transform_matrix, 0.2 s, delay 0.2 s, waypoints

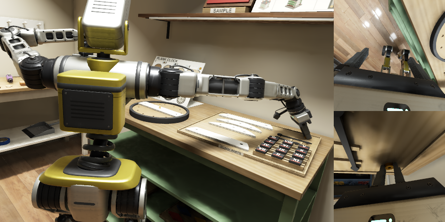R 250 -858 24, -8 -53 -85, 99 -14 0, 22. L 360 163 171, 0 0 -100, 0 -100 0, 110. Base. Camera -744 -204 388, 96 -2 -29, 1 -100 8
right matrix: 0.121 0.990 -0.076 0.250 0.837 -0.144 -0.528 -0.858 -0.533 0.000 -0.846 0.024; gripper: 0.022
left matrix: 1.000 0.002 0.001 0.360 0.002 -1.000 -0.001 0.163 0.001 0.001 -1.000 0.171; gripper: 0.110
base: 0.000 0.000 0.000

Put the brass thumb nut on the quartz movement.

right matrix: 0.122 0.989 -0.080 0.251 0.839 -0.146 -0.524 -0.854 -0.530 -0.004 -0.848 0.045; gripper: 0.000
left matrix: 1.000 0.002 0.001 0.360 0.002 -1.000 -0.001 0.162 0.001 0.001 -1.000 0.172
